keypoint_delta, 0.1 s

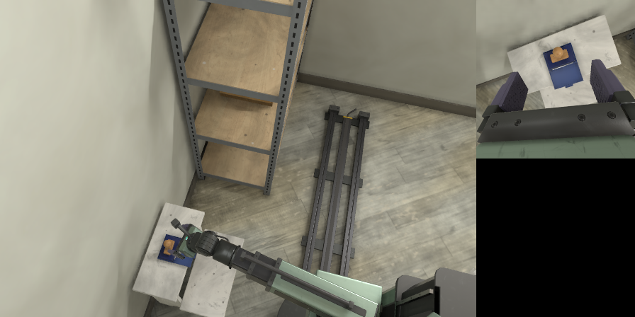R -210 1393 417, -62 73 29, 42 0 91, 94. Base. Camera 2129, 0 88 48, 100 0 0

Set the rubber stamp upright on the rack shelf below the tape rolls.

R502527499496496502496496502
